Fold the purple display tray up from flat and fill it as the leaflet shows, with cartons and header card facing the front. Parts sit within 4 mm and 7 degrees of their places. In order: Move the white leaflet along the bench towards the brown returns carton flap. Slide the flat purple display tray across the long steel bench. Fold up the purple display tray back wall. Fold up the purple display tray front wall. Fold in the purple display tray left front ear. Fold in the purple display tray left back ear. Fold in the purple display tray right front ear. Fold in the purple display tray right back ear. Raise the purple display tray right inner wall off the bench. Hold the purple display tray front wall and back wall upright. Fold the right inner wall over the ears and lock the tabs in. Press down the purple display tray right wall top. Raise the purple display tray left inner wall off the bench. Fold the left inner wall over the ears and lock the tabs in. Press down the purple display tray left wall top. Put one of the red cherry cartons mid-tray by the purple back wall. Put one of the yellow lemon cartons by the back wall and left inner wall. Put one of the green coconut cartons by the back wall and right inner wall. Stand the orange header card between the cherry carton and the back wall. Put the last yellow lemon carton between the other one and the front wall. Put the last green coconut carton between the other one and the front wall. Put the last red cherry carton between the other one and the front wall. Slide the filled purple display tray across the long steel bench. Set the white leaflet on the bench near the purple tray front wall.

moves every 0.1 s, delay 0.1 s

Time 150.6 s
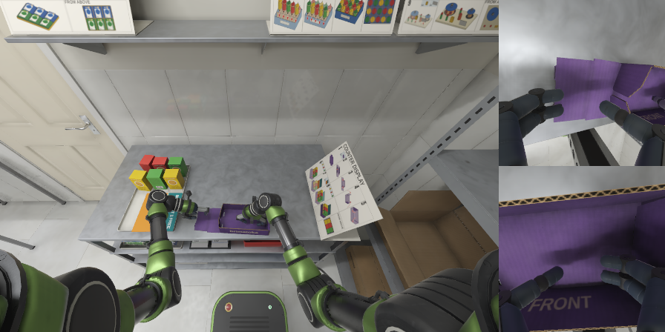C551 R504724340500600500600500495048t500467630i512532630m488532630e551659259 L440718347535593511593465498046t500532629i512468631m488469631e437658263 E500550

L491513500
L495508499
L498503499
hold
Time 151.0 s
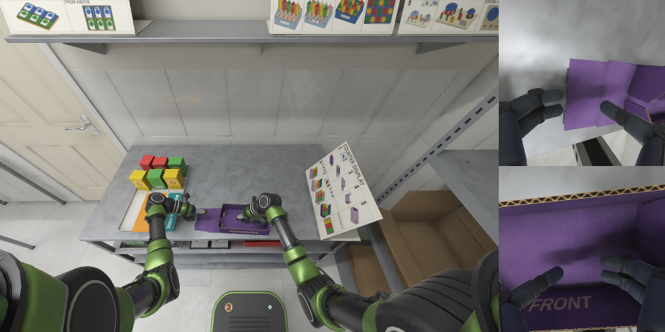C551 R504724340500600500600500495048t500467630i512532630m488532630e551659258 L436724347535593511594465498047t500532629i512468631m488468631e435657265 E500550

hold
hold
R501506500
R501512501 L501500499
R501518501 L504502499
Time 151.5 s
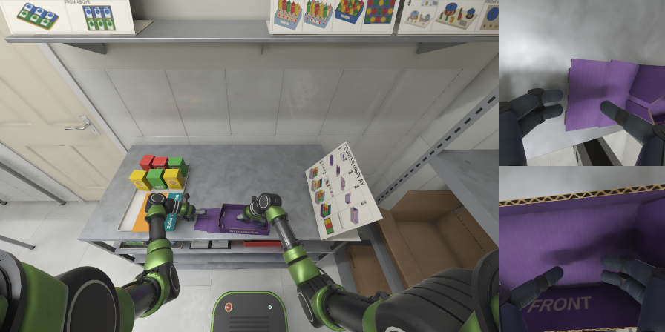C551 R504725340500600500600500495048t500467630i512532630m488532630e551659259 L436724347535593511594465498047t500533629i512468631m488468631e435657266 E500550

R501520500 L507505500
R501515500 L511505499
R502510499 L513503499
L511502499
